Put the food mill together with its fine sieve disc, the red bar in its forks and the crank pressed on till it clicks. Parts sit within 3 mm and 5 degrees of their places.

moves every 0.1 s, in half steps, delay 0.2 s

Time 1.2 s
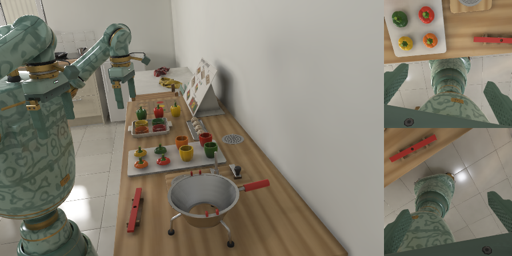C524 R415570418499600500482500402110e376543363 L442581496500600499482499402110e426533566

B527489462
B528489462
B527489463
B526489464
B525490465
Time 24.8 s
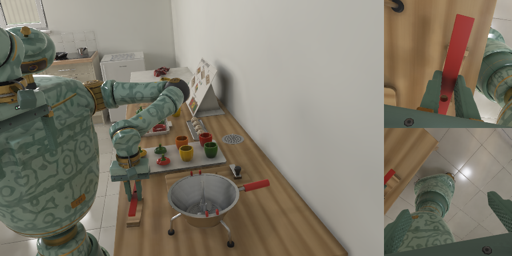C524 R416570379500600500455500411110e364543338 L452637439500600499400500492019e483570504

L580436463500492500500e495476490
L584442460502492498500
L588448460502492498500
L590454460500492498500
L586466460500494498500
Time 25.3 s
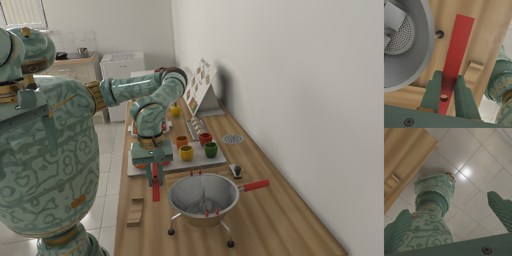C524 R417570379499600500455500411110e364543338 L474619429499600500401499486019e481563500

L578478465500494498500
L558490472
L537498484
L518500493500498498500
hold
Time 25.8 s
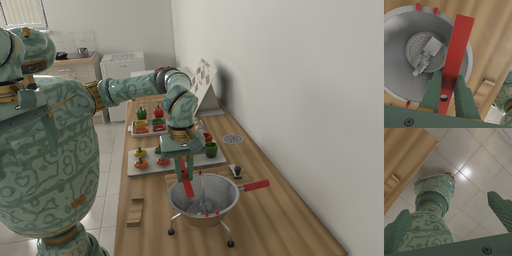C524 R417570379499600500455500411110e364543338 L493612420499600500402499481019e479562490

hold
hold
hold
L508500503
L520502507
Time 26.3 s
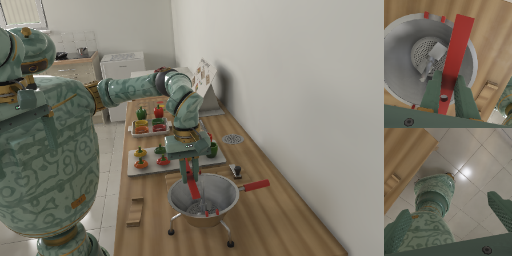C524 R417570379499600500455500411110e364543338 L494613420500600500402500480019e479563490

L531504508
L535506508
L531512508
L524520506
L514526505
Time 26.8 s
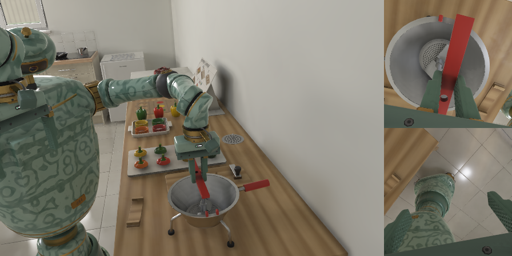C524 R417570379499600500455500411110e364543338 L502615422499600500402500480019e479565490

L504530502
L500532500
L498532500
L500534500
L500532500
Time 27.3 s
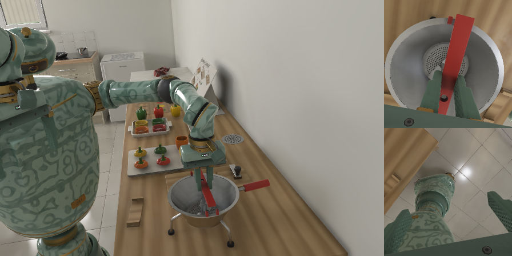C524 R417570379500600500455500411110e364543338 L503624422500600500402500480019e480570490

L500528500
L500522500
L498514500
hold
hold
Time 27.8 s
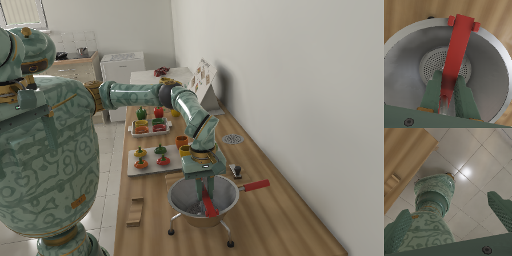C524 R417570379500600500455500411110e364543338 L504629422500600499402500480019e480574490

hold
L498502502502500500513
hold
hold
hold
L500488502
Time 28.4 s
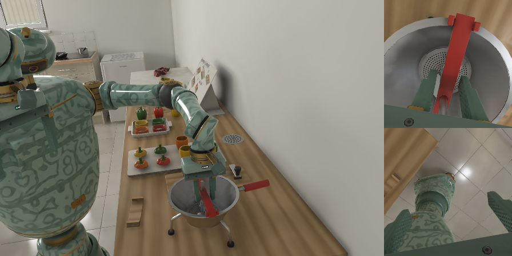C524 R417570379499600500455500411110e364543338 L504630422500600500402500480032e480574490

L500472502
L500446502
L500418506
L508414526500500500506
L520436561500502500500
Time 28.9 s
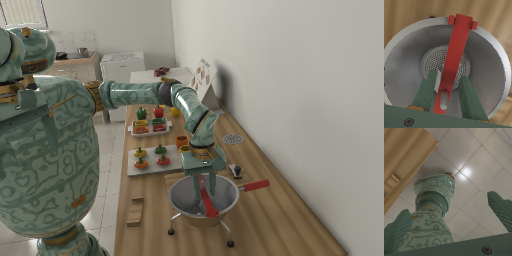C524 R417570379499600500455500411110e364543338 L504619422500600500402500480032e480568490

L532468588500502500504
L537492600
L535508602500502502505
L533518600
L535524600502502500505
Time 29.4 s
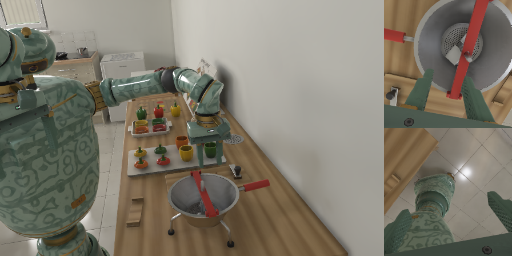C524 R417570379499600500455500411110e364543338 L511611441500600499402500481047e483565510

L535528598
L534530596500500500504
L532532596500500500500
L532536596502502500505
L532540594
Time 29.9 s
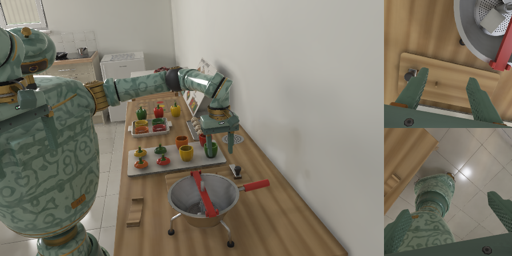C524 R417570379500600500455500411110e364543338 L521619470500600499402500482056e482571531

L532544592500502500504
L532546592
L530546586500500500504
L527544578
L520536559500502500500
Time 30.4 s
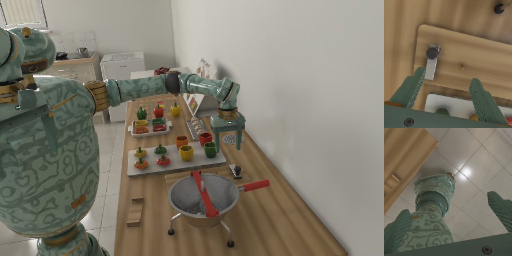C524 R417570379500600500455500411110e364543338 L529631494500600500401500484069e478579545

L515526541
L507514522
L503504508
hold
hold
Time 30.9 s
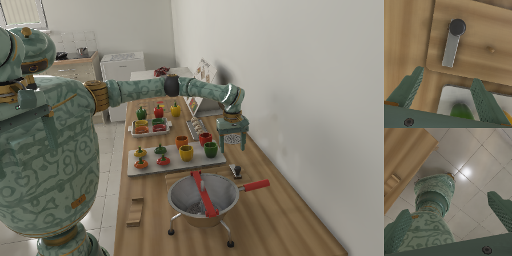C524 R417570379499600500455500411110e364543338 L533637504500600500401500484069e476582549

hold
hold
L498498498
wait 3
L500514500500500500492
L500532498500498500472
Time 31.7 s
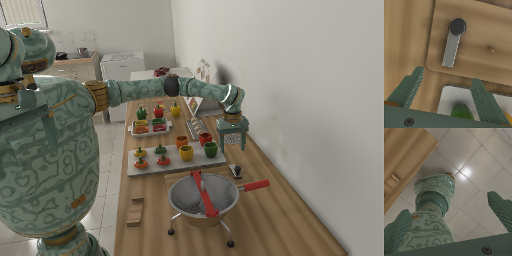C524 R417570379499600500455500411110e364543338 L532637504500600500401500484069e476582549

L498552498
L498566498498498500470
L500564498
L500548500
L500534500
